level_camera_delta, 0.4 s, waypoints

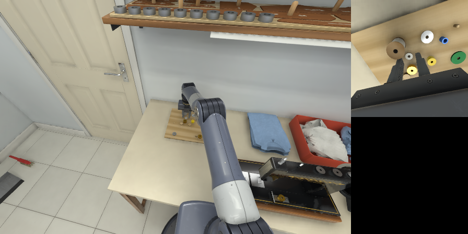R 74 730 664, 0 100 0, 99 0 -16, 30. Base. Camera 766, 0 75 67, 100 0 0

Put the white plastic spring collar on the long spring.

R500513500500500500500
